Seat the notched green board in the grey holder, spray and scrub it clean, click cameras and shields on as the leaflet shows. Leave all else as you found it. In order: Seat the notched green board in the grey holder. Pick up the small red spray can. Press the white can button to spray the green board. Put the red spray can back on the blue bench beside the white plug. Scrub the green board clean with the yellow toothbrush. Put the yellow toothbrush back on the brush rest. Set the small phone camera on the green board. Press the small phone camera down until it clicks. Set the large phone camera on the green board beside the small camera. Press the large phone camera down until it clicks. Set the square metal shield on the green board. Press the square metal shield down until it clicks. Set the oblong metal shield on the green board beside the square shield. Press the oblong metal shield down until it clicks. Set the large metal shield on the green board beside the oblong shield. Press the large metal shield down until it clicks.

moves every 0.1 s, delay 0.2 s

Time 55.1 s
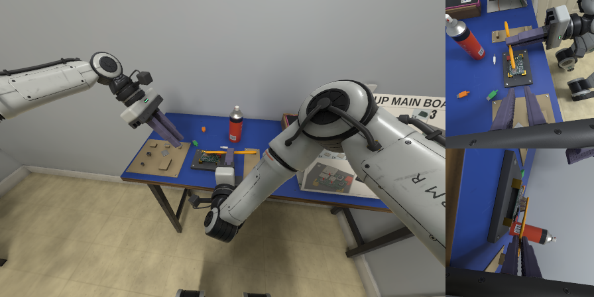C544 R509600349512513598491401514007e544531299 L465589348553585493488500401021e393532288 E502545

R483503501
R496502500
R510502499e510499503
R518502498
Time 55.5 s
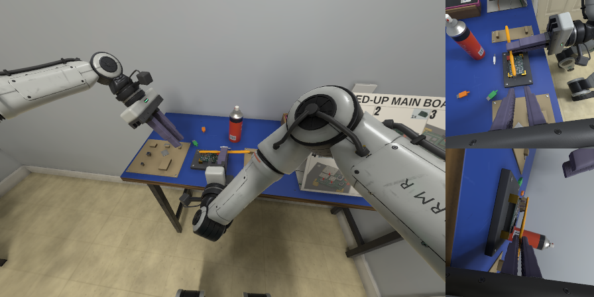C544 R503600350514513598491401514007e539533298 L465589348553585493488500401021e393532288 E502545

R518502498
R505502500
R492502502
R484502502
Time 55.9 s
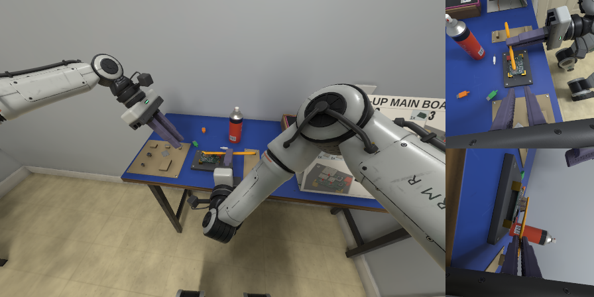C544 R509601349512514598491401515007e543533299 L465590348553585493487500401021e393532288 E502545

R483503502
R496502501
R510502499
R518502498
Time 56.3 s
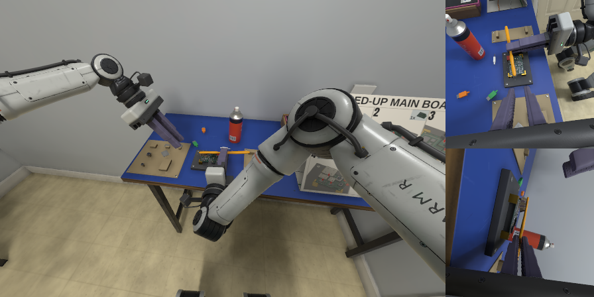C544 R503601350513513598491401515007e540534298 L465590348553585493488500401021e393532288 E502545

R518502498
R505502500
R491502502e496504499
R484502502
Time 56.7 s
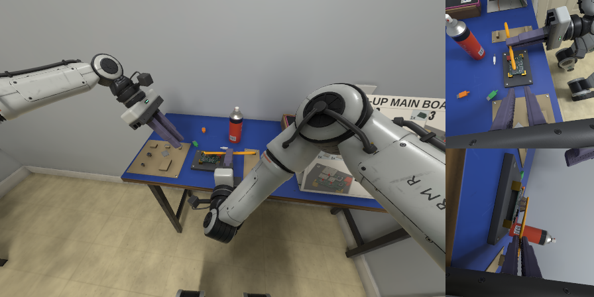C544 R509601349512513598491401514007e543532299 L465590348553585493487500401021e393532288 E502545

R484503502
R496502500
R510502499
R518502498
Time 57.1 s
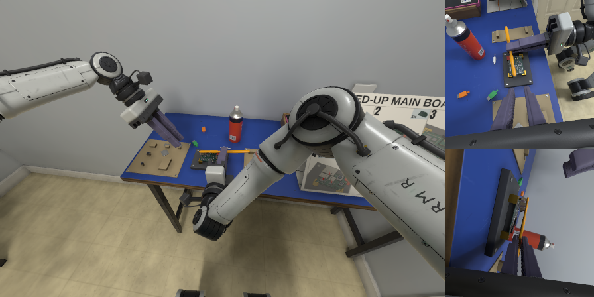C544 R503600350513513598491401515007e540533298 L465589349553585493488500401021e393532288 E502545

R518502498
R505502500
R491502502
R484502502
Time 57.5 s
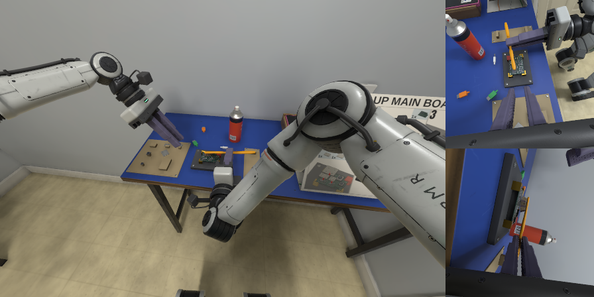C544 R509600349513514598491401515007e543532299 L465589349553585493488500401021e393532288 E502545

R484503502
R496502500
R510502498e507501502
R518502498e512497503
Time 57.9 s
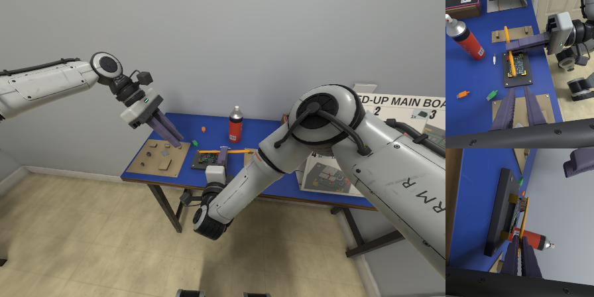C544 R503600350513513598491402515007e540532298 L465589348553585493488500401021e393532288 E502545

R519502498e512497503
R513501499
hold
hold
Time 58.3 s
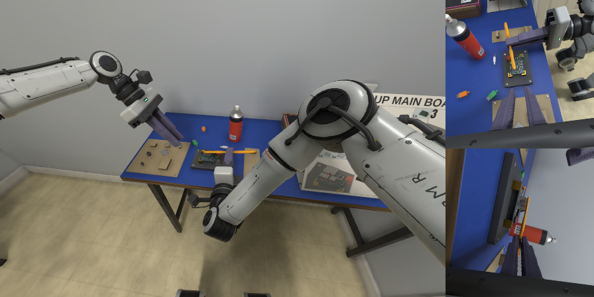C544 R509600349513514598491402515007e544532299 L465589348553585493488500401021e393532288 E502545

R502502500
R502500500
R501487498
R500473497498501499500
R503469496495502507500
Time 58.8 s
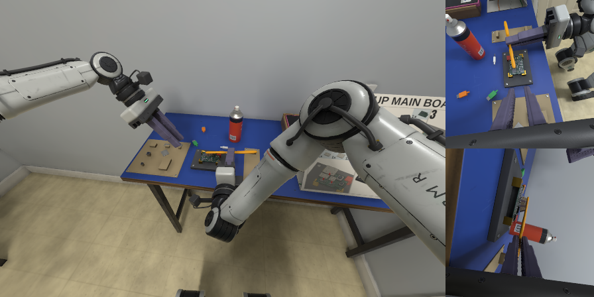C544 R510600349513513598491401515007e544531299 L465589348553585493488500401021e393532288 E502545

R508475495491503515500
R508486497486505521500e544481501
R507496498483508525500
R507500498482510526500
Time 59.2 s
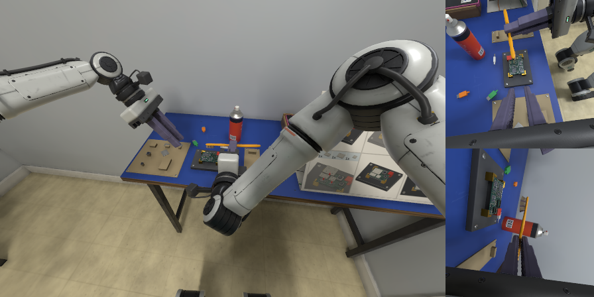C544 R512588347513524596501403524007e553519299 L465589348553585493488500401021e393532288 E502545

R508501498482511525500
R509502497481514524500
R510504497480516523500
R510505497481517521500
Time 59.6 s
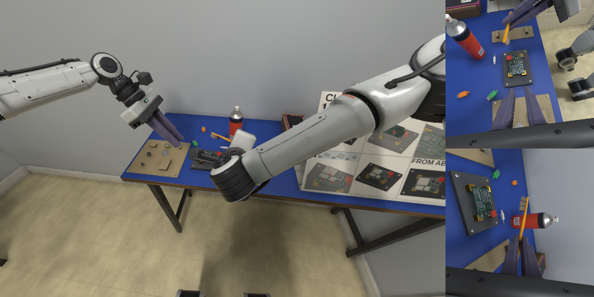C544 R515588346512554583542421545007e573516298 L465590348553585493488500401021e393532288 E502545

R510504497481518519500
R510504497480520518500
R510504497480521516500
R510505497480522514500
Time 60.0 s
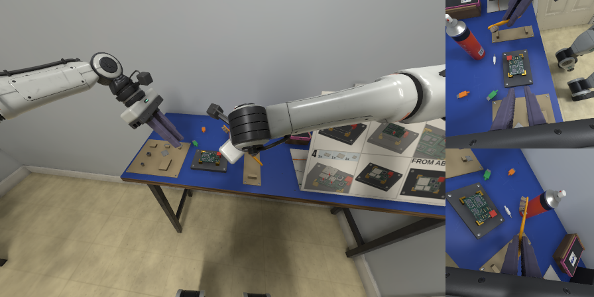C544 R519590344509579560575455548007e586519295 L465590348553585493488500401021e393532288 E502545

R509505497479523512500
R508504498479524510500
R507505498479525508500
R507506498479525505500
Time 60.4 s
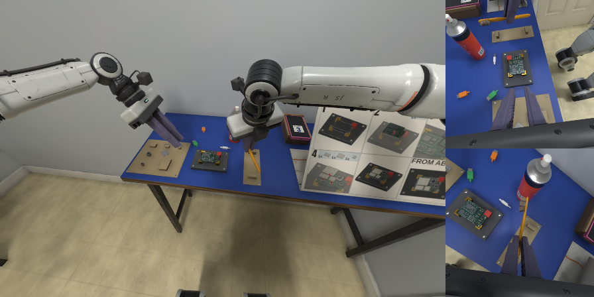C544 R524591343504596529595487527007e590523295 L465590348553585493488500401021e393532288 E502545

R506509498480523503500
R507524498488514502500
R508537498
R506533498
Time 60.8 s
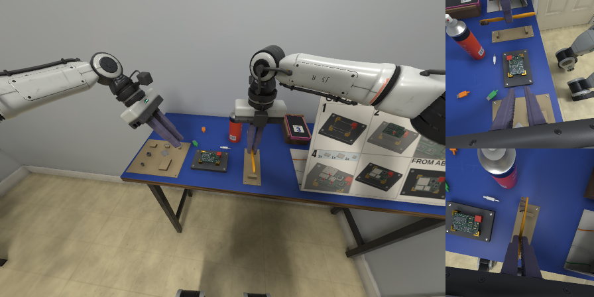C544 R527594342500600496600500491007e585528297 L465590348553585493488500401021e393532288 E502545

R502521499
R500510500
hold
hold
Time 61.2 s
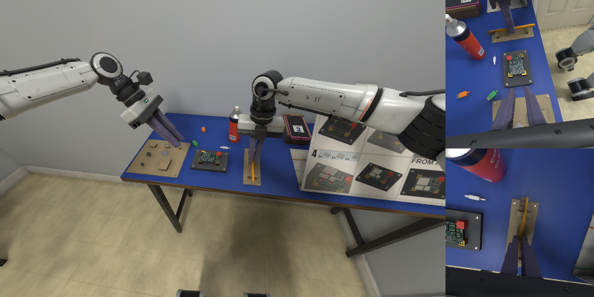C544 R529607341499600493599500487007e586535297 L465590348553585493488500401021e393532288 E502545

R500500500499500500523 L485505497501500507500
L467511493502501514500
L453514490503501520500
R500498500 L444517488503501525500
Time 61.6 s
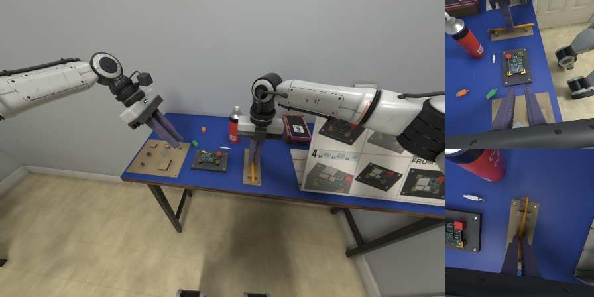C544 R529608341499600493599500488007e586535297 L463591348549587494487500401021e392531287 E502545

R500485500 L445517488503501528500e493487491
R501470497 L452517489503501526500e497488495
R507464481 L465518492502501517500
R514466463 L479519495501500507500
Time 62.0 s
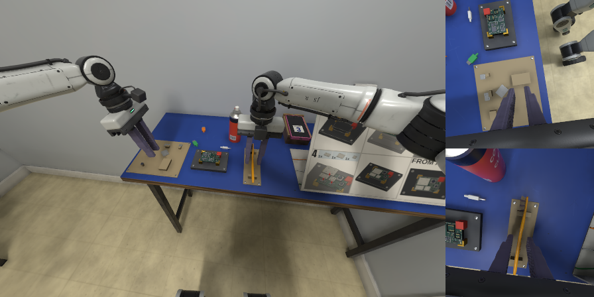C544 R529605341499600492599500488030e586534297 L440598343515599498486500401021e387526282 E502545

R519472452 L490513498
R520478446
R521482444
R520483447e531490476
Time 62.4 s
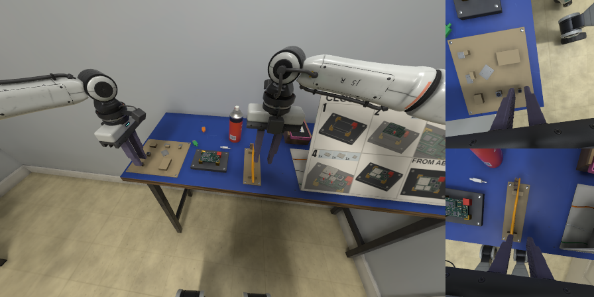C544 R534590327499600494599500488030e598526291 L429605341500600500486500401021e385527280 E502545

R516486457e523491480
R511490470e515495486
R506495484
hold
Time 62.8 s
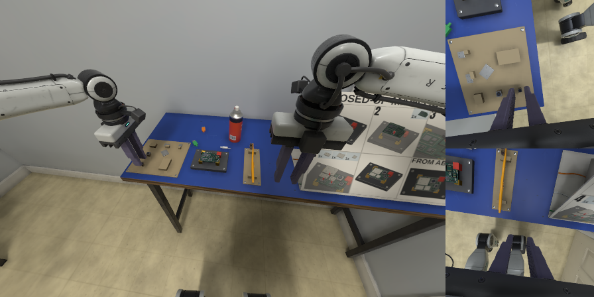C544 R542583305499600494599500488030e612523281 L429605341500600500486500401021e385527281 E502545

hold
R500501500
hold
hold
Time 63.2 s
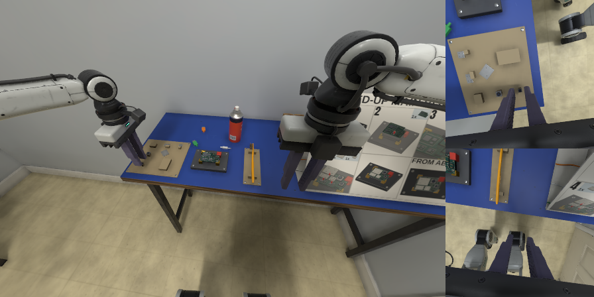C544 R544582301499600493599500488030e614522279 L429605341500600500486500401021e385527281 E502545

L500503500500494500500
L499507500500490500500
L499508500500493500500
L499507500500497500500
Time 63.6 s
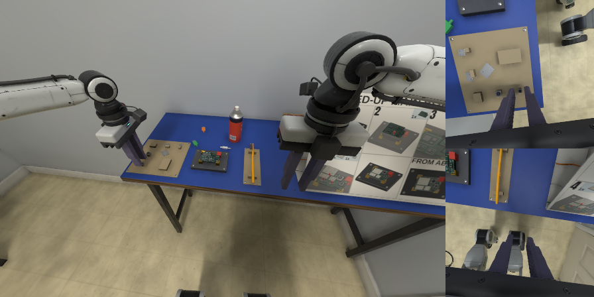C544 R544582301499600493599500488030e614522279 L429606341500600500491500400021e385527281 E502545

hold
L500501500
hold
hold
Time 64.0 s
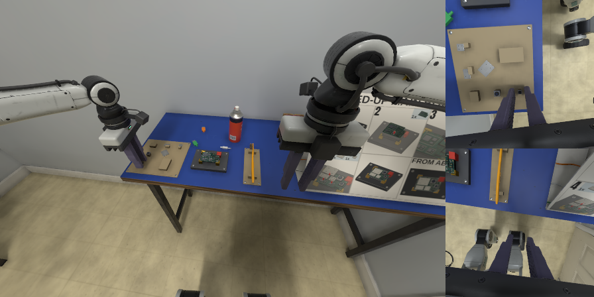C544 R544582301499600493599500488030e614522279 L429608341500600500496500400021e385528281 E502545

L500500500500500500497
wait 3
L500500500500500500497
hold
L500500500500500500497
hold
